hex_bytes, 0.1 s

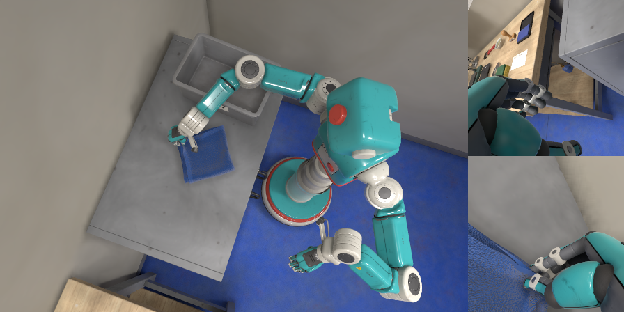R -179 1003 301, 9 99 -7, -100 8 -5, 0, tips 11 23 82, 14 33 83, 3 31 82, -9 28 80, -18 30 72. L 173 883 -40, 1 100 0, 90 -1 43, 43, tips 10 -4 82, 14 -58 83, 2 -57 83, -8 -58 80, -18 -59 72. Camera 1033, 0 97 25, 100 0 0

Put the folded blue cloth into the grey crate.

800800800800800800FFF800800800800800800800800800800800800800800800800800800800800800508800800800800800800800800800800800800800800800
